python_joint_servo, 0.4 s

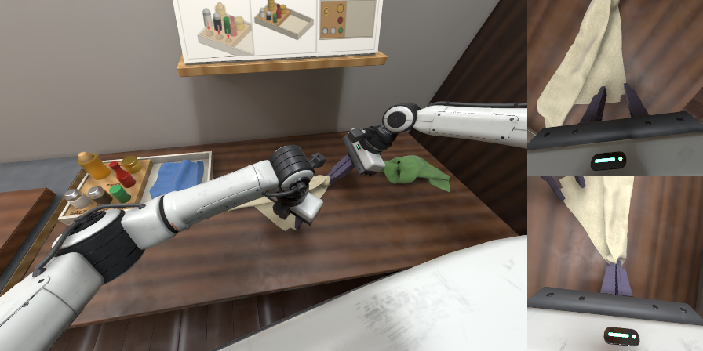R joints 99 77 -118 102 103 -54 -62, 454 -359 827, 20 31 -93, 97 -20 14, 2. L joints 63 -12 -81 83 -125 91 32, 369 -181 820, 13 -17 -98, -84 -55 -2, 42. Torso joints 336. Base. Head -19 49. Camera 144 -25 1302, 62 -21 -75, -32 -95 0
right.servo_j([1.729, 1.347, -2.052, 1.777, 1.794, -0.936, -1.083])
right.gripper.move(0.002)
left.servo_j([1.105, -0.206, -1.411, 1.450, -2.190, 1.582, 0.567])
left.gripper.move(0.042)
torso.move(0.336)
base.move(0.000, 0.000, 0.000)
head.move(-0.329, 0.850)

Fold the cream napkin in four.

right.servo_j([1.728, 1.346, -2.052, 1.775, 1.796, -0.936, -1.085])
right.gripper.move(0.000)
left.servo_j([1.097, -0.207, -1.421, 1.436, -2.197, 1.567, 0.561])
head.move(-0.327, 0.850)
